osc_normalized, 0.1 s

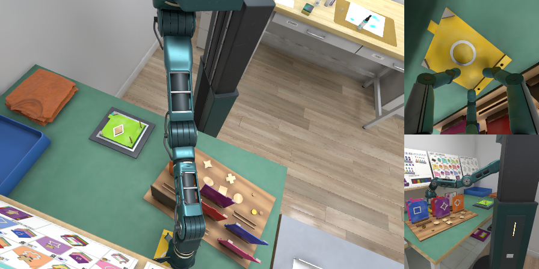R 180 619 30, 0 0 -100, -45 -89 0, 50, tips 0 -33 153, 29 17 153, -29 17 153. Base. Camera 215 558 863, -25 -39 -89, -95 26 15

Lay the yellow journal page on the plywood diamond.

[0.000, 0.001, -0.020, 0.000, 0.000, 0.000, 0.32, 0.000, 0.000, 0.000, 0.000, 0.000, 0.000, 0.000, 0.000, 0.000, 0.000, 0.000, 0.000]
